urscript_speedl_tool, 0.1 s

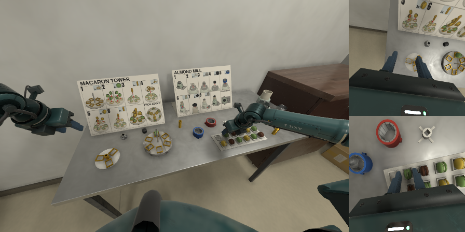R 283 461 427, -10 92 39, 97 -1 26, 30. L -385 312 305, -8 88 46, 99 0 16, 49. Base. Camera 504, 0 63 77, 100 0 0

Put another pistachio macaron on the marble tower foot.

speedl(in_tool([-0.014, 0.003, 0.035, 0.00, 0.00, 0.00]), a=5) # right
rq_move(186) # right
speedl(in_tool([0.000, 0.000, 0.000, 0.00, 0.00, 0.00]), a=5) # left
rq_move(141) # left
set_base([0.000, 0.000, 0.00])
